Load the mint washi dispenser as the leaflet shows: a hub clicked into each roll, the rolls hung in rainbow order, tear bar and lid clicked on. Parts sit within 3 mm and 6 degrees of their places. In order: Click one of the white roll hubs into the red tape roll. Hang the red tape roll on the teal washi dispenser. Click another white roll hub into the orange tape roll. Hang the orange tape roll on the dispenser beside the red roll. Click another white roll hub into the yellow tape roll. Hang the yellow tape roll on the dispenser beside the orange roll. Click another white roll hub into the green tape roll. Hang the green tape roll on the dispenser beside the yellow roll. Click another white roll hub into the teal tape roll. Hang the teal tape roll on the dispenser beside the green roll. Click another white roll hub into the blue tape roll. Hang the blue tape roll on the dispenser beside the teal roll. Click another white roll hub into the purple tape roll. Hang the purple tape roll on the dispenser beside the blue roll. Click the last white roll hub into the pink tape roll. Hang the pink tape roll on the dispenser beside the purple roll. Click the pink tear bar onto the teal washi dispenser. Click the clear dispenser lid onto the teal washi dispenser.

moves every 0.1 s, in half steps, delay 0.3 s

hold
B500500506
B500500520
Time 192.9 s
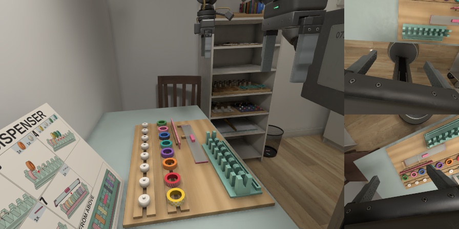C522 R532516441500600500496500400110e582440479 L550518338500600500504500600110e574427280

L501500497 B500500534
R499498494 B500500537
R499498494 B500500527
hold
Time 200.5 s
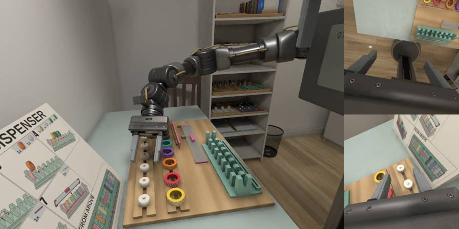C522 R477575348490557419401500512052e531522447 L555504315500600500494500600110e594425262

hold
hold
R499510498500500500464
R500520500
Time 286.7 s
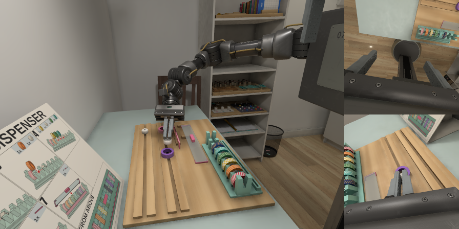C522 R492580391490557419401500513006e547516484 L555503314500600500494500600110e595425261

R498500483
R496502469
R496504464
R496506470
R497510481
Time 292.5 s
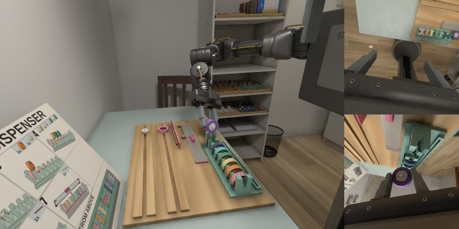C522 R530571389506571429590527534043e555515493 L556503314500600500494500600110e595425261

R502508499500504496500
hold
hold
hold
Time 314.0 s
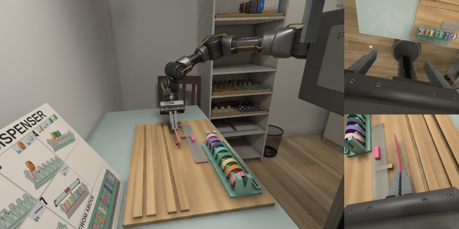C522 R499588424509571430401500487003e550508489 L555503314500600500494500600110e596425261

R532418466
R551420445
R565430429502498499500
R575450418e510478506
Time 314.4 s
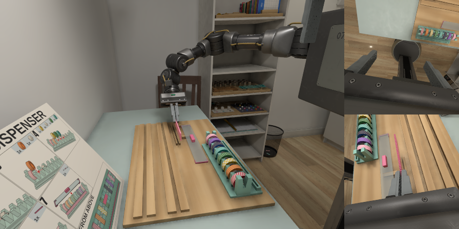C522 R501576421509571430401500488003e553503491 L555503314500600500494500600110e596425261

R580466413
R580482410
R580496410500500500500
R582510410
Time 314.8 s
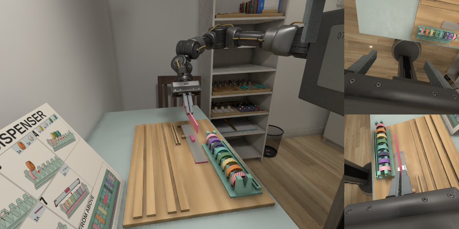C522 R515563405509572431401500487003e557497495 L556503314500600500494500600110e596425261

R580522410500500500500
R577540417e457526450
R570554425e455536446
R553566445500500500500e462546450
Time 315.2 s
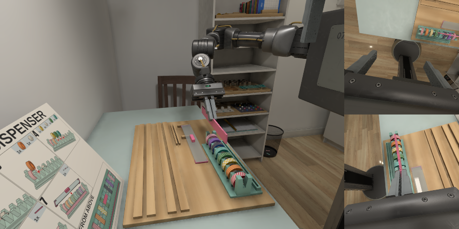C522 R533563386509572431401500487003e553498491 L556503314500600500494500600110e596425261

R535568462e475552463
R518554482
R506536495
R500518500
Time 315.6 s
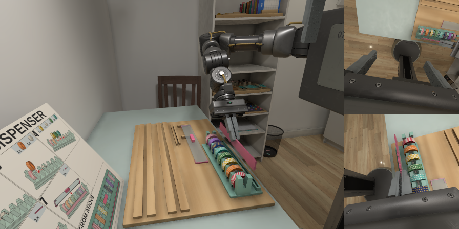C522 R546575372509572432401500487003e544506480 L555503314500600500494500600110e596425261

R500506500502500499500
hold
hold
R500508500
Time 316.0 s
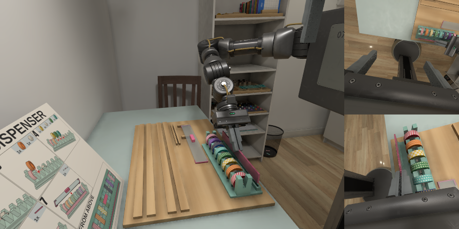C522 R548582370509572432401500487003e543513477 L555503314500600500494500600110e596425261

R503518501
R502516499
R501506497
R500502496
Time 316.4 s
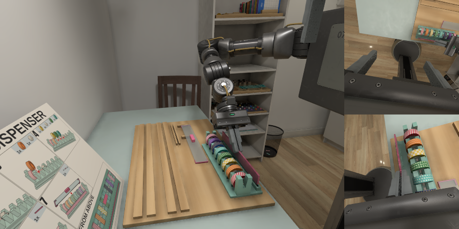C522 R548583370509573432401500487003e542513477 L556503314500600500494500600110e596425261

R501504497498500501500
R500506500
R500508500496500500500
R500508500
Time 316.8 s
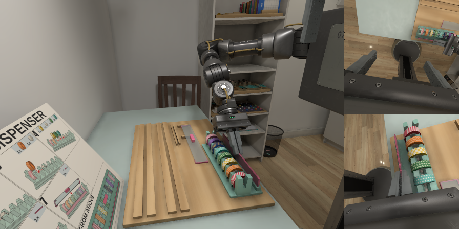C522 R548585370509573432401500487003e542515476 L555503314500600500494500600110e596425261

R500510500497500499500
R500514500
R500518500
R500520500
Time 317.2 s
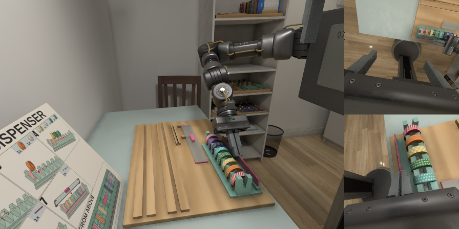C522 R548587370509571430401500487003e543517478 L555503314500600500494500600110e596425261

hold
R502510499
R502504499
R502500499
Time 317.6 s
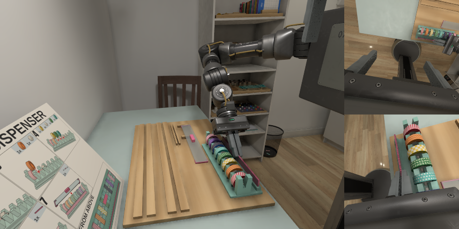C522 R548587370509570429401500487003e544518478 L556503314500600500494500600110e595425261

R502496499
hold
hold
hold
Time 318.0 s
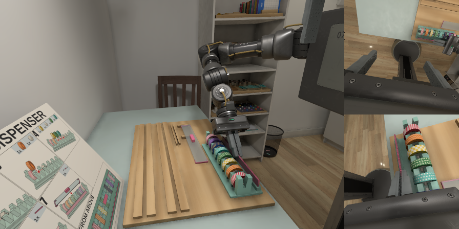C522 R548587370510570430401500487003e544518478 L555503314500600500494500600110e596425261

R500500500
R500502500501500502510
hold
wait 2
R498498501
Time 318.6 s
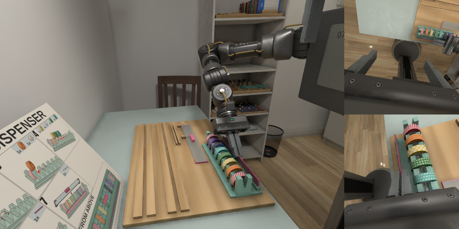C522 R548587370509570429401500487003e544518478 L555503314500600500494500600110e596425261

R498486501
R497468504
R487444515
R472424530e514434529
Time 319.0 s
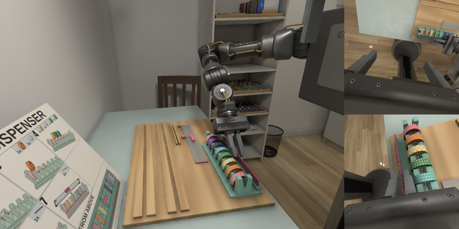C522 R548587370509571430401500487013e544518478 L555503314500600500494500600110e596425261

R455428549502500499500
R439442566
R429464578504498498500
R425482582504498500527
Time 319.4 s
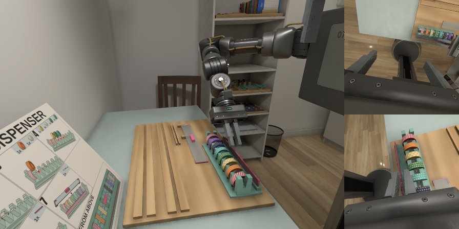C522 R545576373509571430401500487013e545509482 L555503314500600500494500600110e595425261

R424502581
R429518576503500501500
R441532565
R455540549503500501500
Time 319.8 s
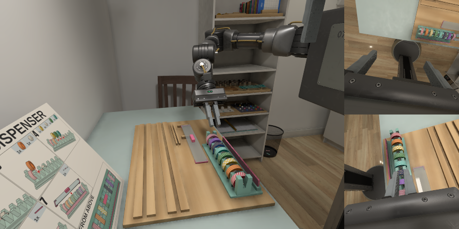C522 R530567389510572432401500486013e552501491 L556503314500600500494500600110e595425261

R474538529
R488528513e496502496
R497514504e497498499
hold
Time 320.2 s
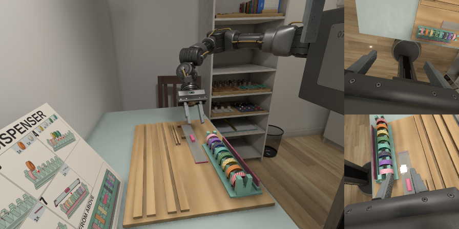C522 R517573403509573432401500486040e555502493 L555503314500600500494500600110e595425261

hold
R500500500
R500502500500500500488
R500512500500502500500
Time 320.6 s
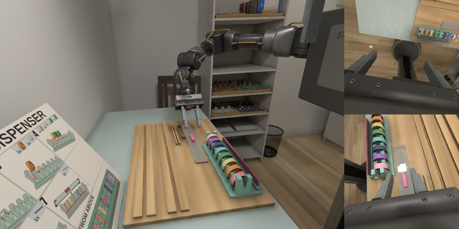C522 R516577405509573433401500486040e554503492 L555503314500600500494500600110e596425261

R500524500
R500532500
R500536500
R499536503
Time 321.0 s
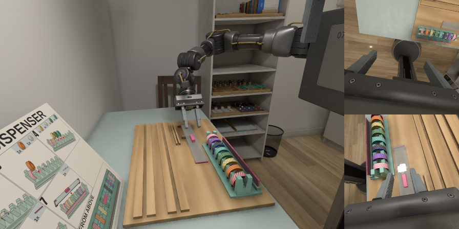C522 R516578405509573433401500487031e554503492 L555503314500600500494500600110e596425261

R501534502
R500526500
R500518500500500500472
R500510500
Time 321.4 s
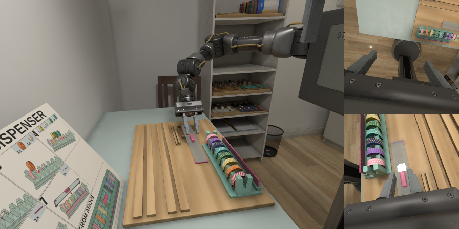C522 R516585405509573433401500487028e553507492 L555503314500600500494500600110e596425261

hold
hold
hold
hold
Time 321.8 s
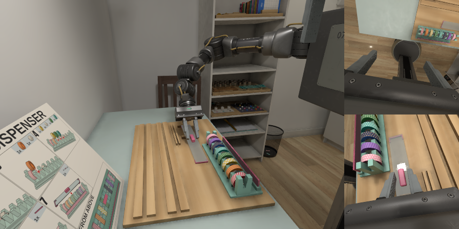C522 R516589405509573433401500487024e553510491 L555503314500600500494500600110e596425261

R500496500
R502482499
R504464496
R512436479501500497500
R521416458500500496500
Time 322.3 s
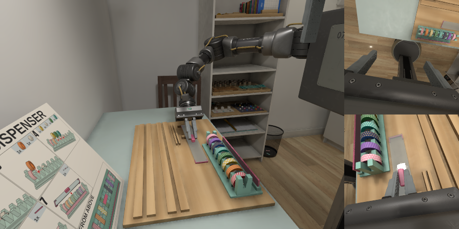C522 R516589405509573433401500487013e553510491 L555503314500600500494500600110e596425261

R535420431500500491500
R548438409497500486500e471472465
R554464394496500484500e461490453
R554486394497500486500e456506444
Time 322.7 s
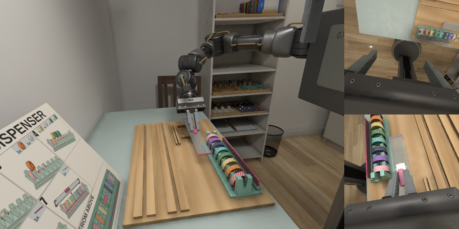C522 R518577401510573433401502488013e553504491 L555503314500600500494500600110e596425261

R549508406497500486500
R540518424498500487500
R528526453
R513522476
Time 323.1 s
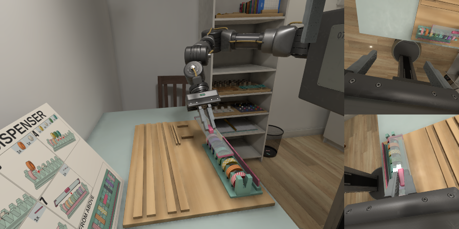C522 R529568380517571432401512488013e545502482 L556503314500600500494500600110e596425261

R505512493
R502504499
hold
hold
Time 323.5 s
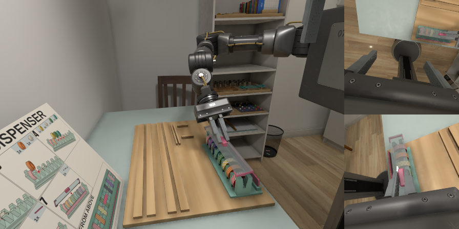C522 R535573368521570432402517488013e540506473 L555503314500600500494500600110e595424261

R500506500
R500510500
R500510500
R503508501
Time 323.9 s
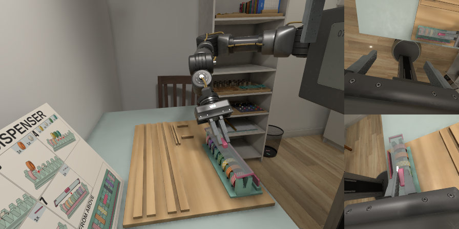C522 R535574368521570432402517488013e540507473 L555503314500600500494500600110e595424261

hold
R505500502
R507500501500500500500
R504500500498500505500
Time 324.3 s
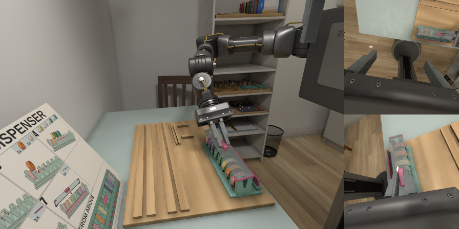C522 R536576368521570432402517488013e540508473 L555503314500600500494500600110e595424261

R504502500497500513500
R505504502497500517500
R505504502498500519500
R503504501498500514500
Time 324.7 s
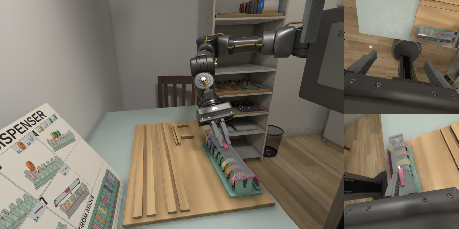C522 R536576368518570431402513488013e540509474 L555503314500600500494500600110e595424261

R500506500499500507500
R500508500
R500510500
R500514500
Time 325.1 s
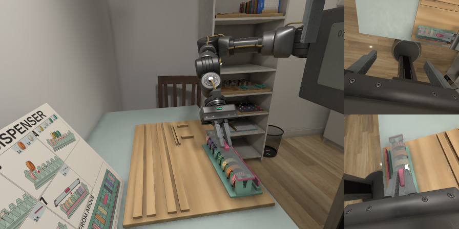C522 R537577368509571430401501487013e542510476 L555503314500600500494500600110e595424261

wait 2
R500506500
R500502500
R500498500
R500494500
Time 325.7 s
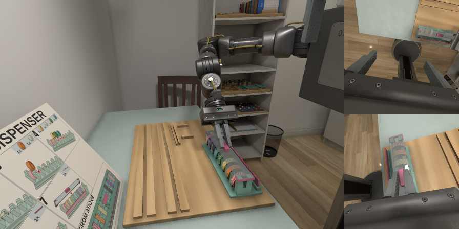C522 R537577368509570430401500487013e542510476 L556503314500600500494500600110e595424261

hold
hold
hold
hold
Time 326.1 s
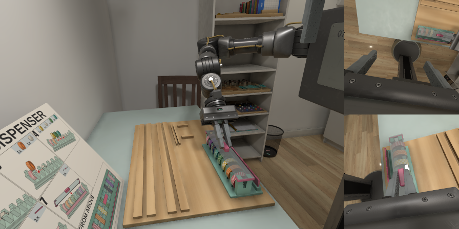C522 R537577368509570430401500487013e542510476 L555503314500600500494500600110e595424261

R500498500
R500500500500500500519
hold
hold
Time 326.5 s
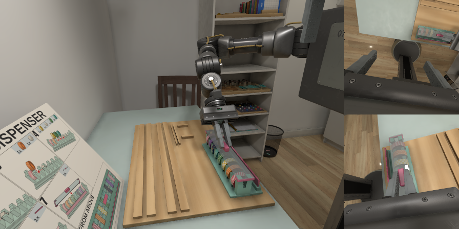C522 R537577368509571430401500487013e541510476 L555503314500600500494500600110e595424261

hold
R501500502
R499492507
R498478514e506476513
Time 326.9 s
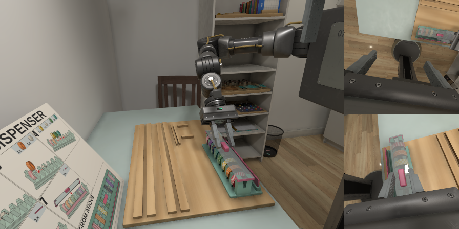C522 R537577368509571430401500487032e542510476 L556503314500600500494500600110e595424261

R498456523
R497436535
R496424540
R495424543
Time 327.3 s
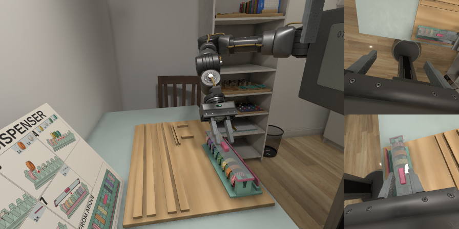C522 R536573370509571430401500487032e542508477 L555503314500600500494500600110e595425261

R495430538
R496440531
R497458521
R499476512
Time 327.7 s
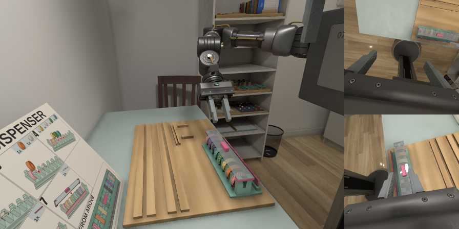C522 R535557379509571430401500488032e548498485 L556503314500600500494500600110e596425261

R498488505
hold
hold
hold
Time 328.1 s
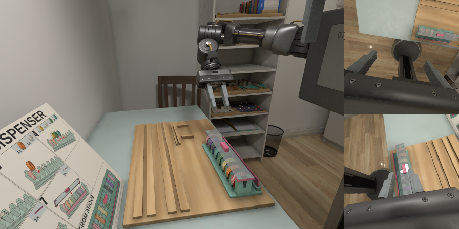C522 R535550383509571430401500487032e553493490 L556503314500600500494500600110e596425261

hold
hold
hold
hold
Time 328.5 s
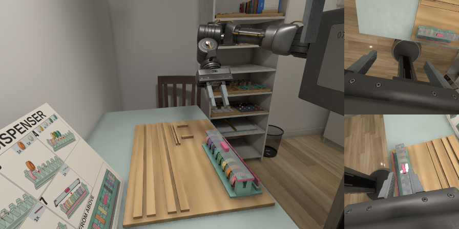C522 R535549383509571430401500487032e553492490 L555503314500600500494500600110e596425261

hold
hold
hold
hold
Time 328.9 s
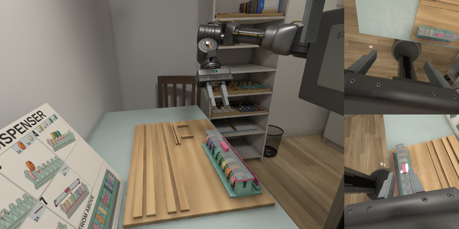C522 R535549383509571430401500487032e553493490 L555503314500600500494500600110e596425261

done
